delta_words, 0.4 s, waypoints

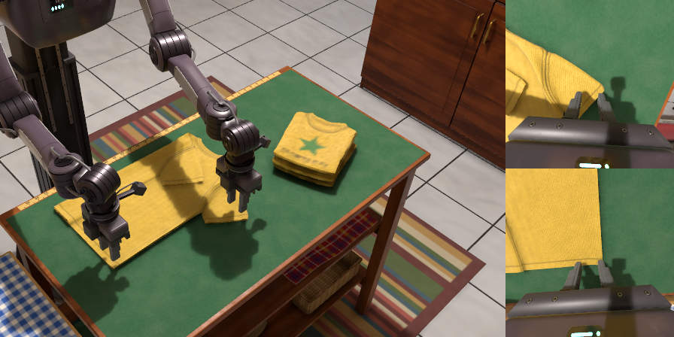R -259 1078 851, 0 100 0, 69 0 -72, 30. L 23 1078 1009, 0 100 0, 69 0 -72, 30. Base. Camera 1121, 4 69 72, 100 -6 0

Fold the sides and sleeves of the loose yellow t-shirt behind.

R right 2 down 28 tipright 1 L right 5 down 28 away 5 tipaway 0 B500500500
